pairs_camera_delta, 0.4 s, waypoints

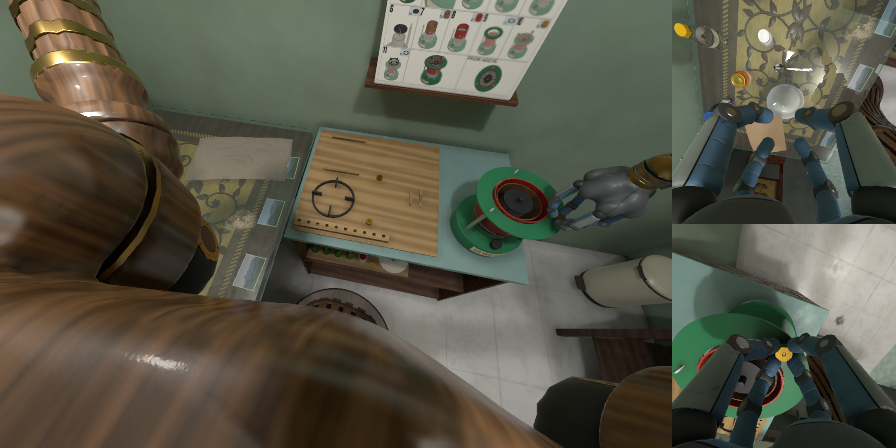R 641 -20 632, 0 42 91, -61 72 -33, 21, tips 0 -21 179, 21 -1 179, 1 20 179, -20 0 180. L -694 -7 387, -1 42 91, 69 -66 31, 50, tips 0 35 179, 35 0 178, 0 -34 179, -35 0 179. Base. Camera 1558, 0 -42 -91

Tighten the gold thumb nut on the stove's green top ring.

R: position x=+0 y=+0 z=+0 rotation rx=-0.1 ry=+18.7 rz=+40.0 grip=-18 thumb thumb_x=+0 thumb_y=+28 thumb_z=-17 index index_x=-36 index_y=+0 index_z=-24 middle middle_x=+0 middle_y=-35 middle_z=-25 ring ring_x=+34 ring_y=+0 ring_z=-25 | L: position x=+1 y=+0 z=+0 grip=+1 thumb thumb_x=+0 thumb_y=+0 thumb_z=+0 index index_x=+0 index_y=+0 index_z=+0 middle middle_x=+0 middle_y=+0 middle_z=+0 ring ring_x=+1 ring_y=+0 ring_z=+0 | base forward=+0 left=+0 turn_left=+0.0
